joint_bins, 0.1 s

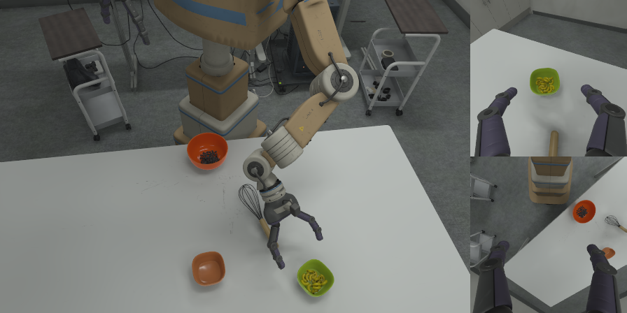R joints 146 -14 -121 81 -50 59 102, 346 3 429, 0 0 -100, 0 100 0, 126, tips 0 -74 146, 0 74 147. L joints 35 52 -45 74 -41 -74 -132, 437 628 117, 23 73 -65, 96 -29 1, 108, tips 0 63 146, 0 -62 147. Torso joints 559. Camera 780 688 914, -47 -36 -80, -61 79 0

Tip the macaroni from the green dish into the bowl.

128 128 128 128 128 128 128 255 128 128 128 128 128 128 131 125 124 117 134 131 126 218 128 128 128 128 128 128 128
